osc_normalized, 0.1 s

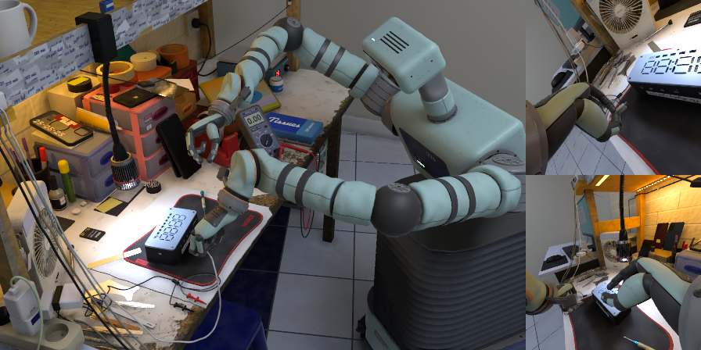R 724 -79 172, 17 80 -58, 99 -14 10, 2, tips 13 29 103, 14 49 104, 5 37 60. L 774 74 42, 9 -6 -99, -91 -42 -6, 0, tips 15 -33 90, 16 -45 92, 6 -38 53. Camera 959 904 780, -30 -78 -55, -93 36 -2

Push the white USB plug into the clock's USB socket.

[0.003, 0.060, -0.022, -0.004, -0.039, 0.008, 0.78, 0.000, 0.000, 0.000, 0.000, 0.000, 0.000, 0.000, 0.000, 0.000, -0.014, 0.002, 0.039, -0.032, -0.045, -0.056, 1.00, 0.000, 0.000, 0.000, 0.000, 0.000, 0.000, 0.000, 0.000, 0.000]
